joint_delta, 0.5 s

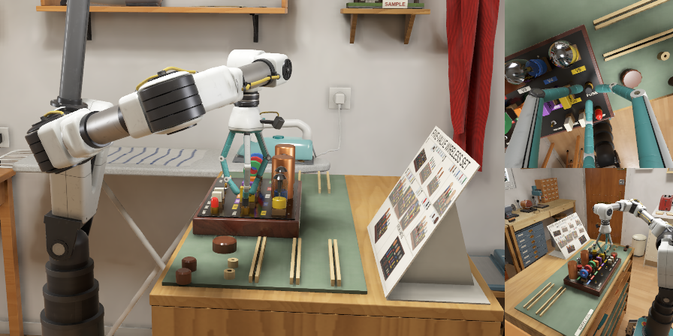R joints 122 37 -95 105 -70 94 28, 466 -73 114, -1 0 -100, -77 -64 0, 27, tips 0 -20 200, 17 10 199, -17 10 199. Torso joints 238. Base. Camera 610 -1574 527, -8 97 -23, 100 9 1

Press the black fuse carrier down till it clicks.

R500499500499500501499473t500514499i488493500m512493500 B500500500
